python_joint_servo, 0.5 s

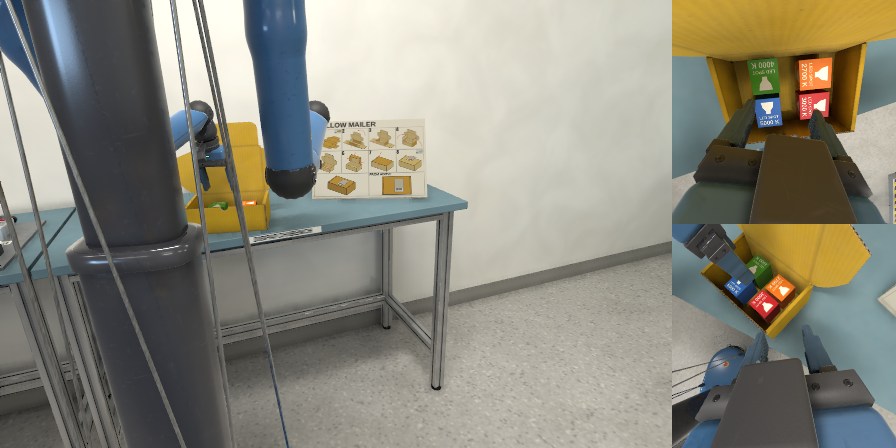R joints 12 -2 113 35 -87 -58, 509 -172 1026, 45 50 -74, 78 -63 5, 50. L joints -22 20 87 0 -93 7, 564 15 982, 21 -9 -97, -26 -96 3, 78. Torso joints 811. Base. Camera -714 -252 1302, 94 -6 -34, -8 -100 -4
right.servo_j([0.201, -0.034, 1.978, 0.615, -1.521, -1.009])
right.gripper.move(0.050)
left.servo_j([-0.391, 0.343, 1.514, 0.002, -1.623, 0.127])
left.gripper.move(0.078)
torso.move(0.811)
base.move(0.000, 0.000, 0.000)

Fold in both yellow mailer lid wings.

right.servo_j([0.256, 0.497, 1.276, 0.727, -1.734, -1.464])
left.servo_j([-0.056, 0.376, 1.528, 0.236, -1.764, -0.618])
